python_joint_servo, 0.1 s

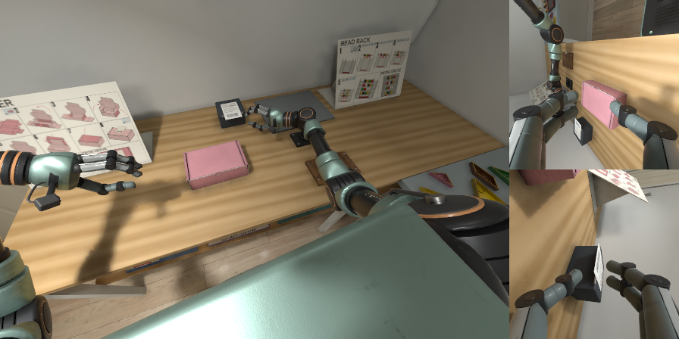R joints 29 22 64 93 -62 -78, 698 -240 84, 62 76 -21, 13 16 98, 32, tips 0 -25 145, 12 24 147, -12 24 147. L joints 27 32 118 96 -107 -40, 435 159 232, -2 -78 -62, 1 62 -78, 42, tips 0 30 145, 12 -29 146, -12 -29 146. Torso joints 632. Base. Head -22 55. Camera 121 -27 583, 53 -21 -82, -37 -93 0
right.servo_j([0.507, 0.381, 1.121, 1.624, -1.087, -1.365])
right.gripper.move(0.032)
right.move_thumb(0.000, -0.025, 0.145)
right.move_index(0.012, 0.024, 0.147)
right.move_middle(-0.012, 0.024, 0.147)
left.servo_j([0.479, 0.550, 2.055, 1.668, -1.864, -0.692])
left.gripper.move(0.042)
left.move_thumb(0.000, 0.030, 0.145)
left.move_index(0.012, -0.029, 0.146)
left.move_middle(-0.012, -0.029, 0.146)
torso.move(0.632)
base.move(0.000, 0.000, 0.000)
head.move(-0.383, 0.959)

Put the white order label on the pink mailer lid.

right.servo_j([0.562, 0.323, 1.045, 1.577, -1.077, -1.394])
right.move_thumb(0.000, -0.024, 0.145)
right.move_index(0.012, 0.025, 0.146)
right.move_middle(-0.012, 0.024, 0.146)
left.servo_j([0.479, 0.550, 2.053, 1.668, -1.864, -0.693])
head.move(-0.381, 0.960)
